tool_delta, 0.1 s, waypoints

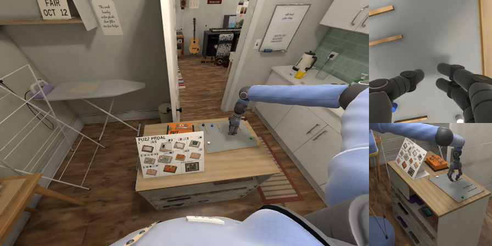R 379 788 653, 0 100 1, -13 1 -99, 21, tips 0 -22 177, 15 21 179, -15 21 178. Base. Camera 871, 0 73 68, 100 0 0

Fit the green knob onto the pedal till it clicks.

R603499511500500500501t500500500i500500500m500500500 B500500500
